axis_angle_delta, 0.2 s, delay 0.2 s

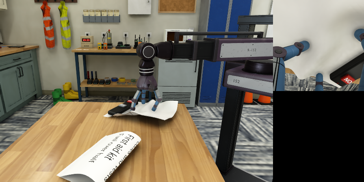R 551 -276 915, -2 4 -100, 43 -90 -4, 106, tips 0 -29 147, 67 41 146, -64 40 146. Camera 1148 289 1260, -65 -69 -31, -73 68 1

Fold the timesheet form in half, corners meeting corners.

position: 0.2 -0.3 0.0; rotation: -0.85 -0.48 -0.23 0.7; gripper: 8.9; thumb: 0.0 0.6 -0.1; index: -0.1 -0.3 0.1; middle: 0.1 -0.3 0.1
